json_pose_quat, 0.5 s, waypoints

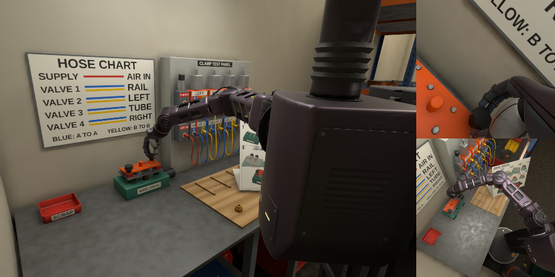R 477 -584 124, -1 1 -100, 76 -65 -1, 32, tips 13 17 104, 20 61 105, 5 62 105, -8 34 48, -18 34 44. Base. Camera 203 325 497, 4 -95 -30, -100 -5 4
{"arm": {"position": [0.477, -0.584, 0.124], "rotation": [0.004, -0.907, -0.421, 0.001], "gripper": 0.032, "thumb": [0.013, 0.017, 0.104], "index": [0.020, 0.061, 0.105], "middle": [0.005, 0.062, 0.105], "ring": [-0.008, 0.034, 0.048], "little": [-0.018, 0.034, 0.044]}, "base": [0.000, 0.000, 0.000]}

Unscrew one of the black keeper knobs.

{"arm": {"position": [0.479, -0.585, 0.124], "rotation": [0.001, -0.994, 0.112, 0.001], "gripper": 0.038, "thumb": [0.013, 0.014, 0.104], "index": [0.020, 0.064, 0.105], "middle": [0.005, 0.064, 0.105], "ring": [-0.008, 0.034, 0.054], "little": [-0.017, 0.032, 0.049]}}
